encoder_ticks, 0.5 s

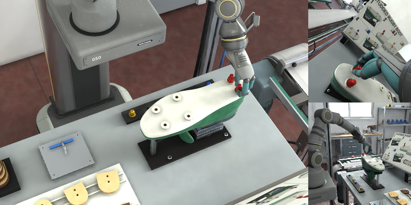R joints -40 19 -11 99 -30 36 57, 514 213 205, -1 1 -100, 99 -10 -1, 7, tips 13 29 104, 20 47 105, 5 51 105. Torso joints 570. Base. Camera 1105 -370 1223, -51 29 -81, 44 90 5
1593,2263,1924,3173,1711,2453,2694,7,13,29,104,20,47,105,5,51,105,570,0,0,2048

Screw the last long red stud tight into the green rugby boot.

1495,2537,1818,2776,1787,2991,3249,0,14,40,99,19,42,103,4,43,102,570,0,0,2048
